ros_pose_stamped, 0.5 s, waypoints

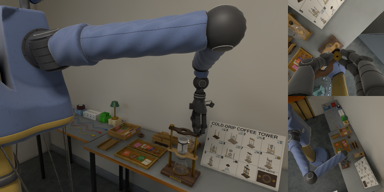R 687 -504 309, 1 0 -100, -62 -78 0, 15, tips 0 -18 176, 15 20 179, -15 18 178. Base. Camera -183 -968 735, 68 69 -25, 71 -70 2
pose: {position: {x: 0.6869, y: -0.5037, z: 0.3094}, orientation: {x: 0.944, y: -0.329, z: 0.003, w: 0.001}}
gripper: {position: 0.0147}
thumb: {thumb_x: 0.0000, thumb_y: -0.0184, thumb_z: 0.1763}
index: {index_x: 0.0152, index_y: 0.0199, index_z: 0.1785}
middle: {middle_x: -0.0152, middle_y: 0.0177, middle_z: 0.1775}
base: {forward: 0.0000, left: 0.0000, turn_left: 0.000}

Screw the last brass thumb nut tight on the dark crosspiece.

pose: {position: {x: 0.6886, y: -0.5063, z: 0.3098}, orientation: {x: 0.711, y: -0.704, z: 0.006, w: -0.001}}
gripper: {position: 0.0004}
thumb: {thumb_x: 0.0000, thumb_y: 0.0054, thumb_z: 0.1654}
index: {index_x: 0.0152, index_y: -0.0012, index_z: 0.1705}
middle: {middle_x: -0.0152, middle_y: 0.0017, middle_z: 0.1715}
base: {forward: 0.0004, left: 0.0005, turn_left: 0.000}
